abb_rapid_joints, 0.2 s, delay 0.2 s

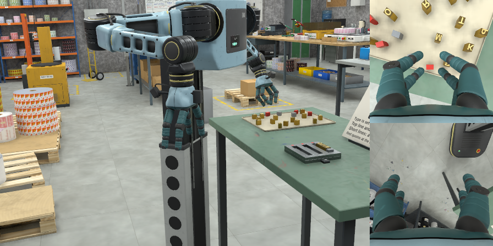R joints 91 147 -103 138 -100 83 82, 149 -480 1072, 0 0 -100, 0 100 0, 112, tips 19 -66 131, 19 66 131, -19 66 131, -19 -66 131. L joints 86 138 -131 84 133 -53 -22, 55 594 940, 37 -23 -90, -52 -86 1, 29, tips 19 23 131, 19 -22 131, -19 -22 131, -19 22 131. Torso joints 859. Base. Camera 627 -1361 1369, -46 85 -25, 88 46 -4
T_ROB_R: MoveAbsJ [91.4,146.6,-103.1,137.6,-99.9,82.6,81.7], vmax, fine, tool0;
T_ROB_R: g_MoveTo 111.7;
T_ROB_R: Set_thumb [18.6,-65.9,131.1];
T_ROB_R: Set_index [18.6,65.8,131.2];
T_ROB_R: Set_middle [-18.6,65.7,131.2];
T_ROB_R: Set_ring [-18.6,-65.8,131.2];
T_ROB_L: MoveAbsJ [85.8,137.6,-130.8,84.0,133.1,-52.6,-21.6], vmax, fine, tool0;
T_ROB_L: g_MoveTo 28.7;
T_ROB_L: Set_thumb [18.5,22.5,131.1];
T_ROB_L: Set_index [18.6,-22.4,130.9];
T_ROB_L: Set_middle [-18.6,-22.4,131.1];
T_ROB_L: Set_ring [-18.6,22.0,130.9];
Set_torso [858.8];
Set_base [0.0,0.0,0.0];

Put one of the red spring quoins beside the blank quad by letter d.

T_ROB_R: MoveAbsJ [91.4,146.6,-103.1,137.6,-100.0,82.6,81.8], vmax, fine, tool0;
T_ROB_R: Set_thumb [18.6,-65.8,131.2];
T_ROB_R: Set_index [18.6,65.7,131.2];
T_ROB_R: Set_ring [-18.6,-65.7,131.2];
T_ROB_L: MoveAbsJ [85.8,137.3,-130.8,83.6,132.8,-52.4,-21.5], vmax, fine, tool0;
T_ROB_L: g_MoveTo 29.0;
T_ROB_L: Set_thumb [18.5,23.0,131.0];
T_ROB_L: Set_index [18.6,-22.5,130.8];
T_ROB_L: Set_middle [-18.6,-21.9,131.1];
T_ROB_L: Set_ring [-18.6,22.3,131.0];
Set_base [-0.1,-0.1,0.0];
